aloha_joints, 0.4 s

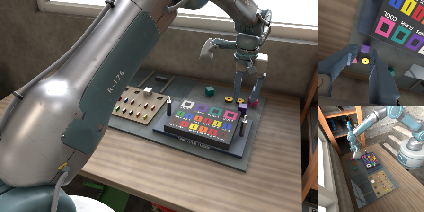R joints 15 50 72 0 57 -21, 689 -172 78, 1 0 -100, -11 99 0, 34. Torso joints 144. Base. Camera -29 -254 559, 71 37 -60, 44 -90 -4
[0.255, 0.881, 1.259, -0.003, 0.991, -0.365, 0.38, 0.144, 0.000, 0.000, 0.000]

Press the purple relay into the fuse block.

[0.256, 0.892, 1.259, -0.002, 0.980, -0.375, 0.38, 0.144, 0.000, 0.000, 0.000]
